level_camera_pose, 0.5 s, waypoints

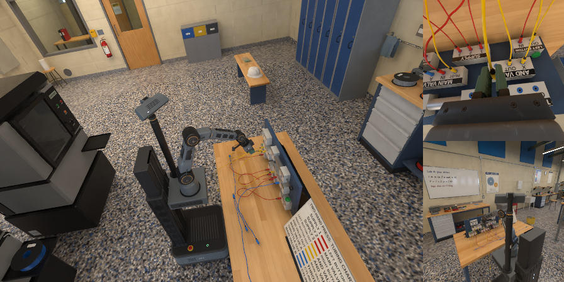R 130 1095 1108, 45 89 7, -14 -1 99, 12. Base. Camera 1327, -10 65 75, 99 15 0
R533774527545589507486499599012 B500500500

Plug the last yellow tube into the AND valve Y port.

R535784520540592504490500599000
